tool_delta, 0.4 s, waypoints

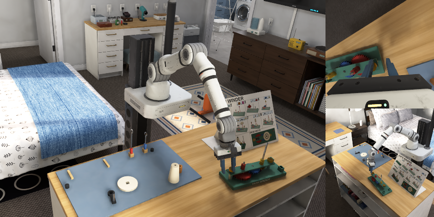R 362 861 1078, 19 98 -12, -96 16 -22, 36. Base. Camera 1811, 4 47 88, 100 -8 0

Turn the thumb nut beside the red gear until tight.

R482491500499500500499 B499500499
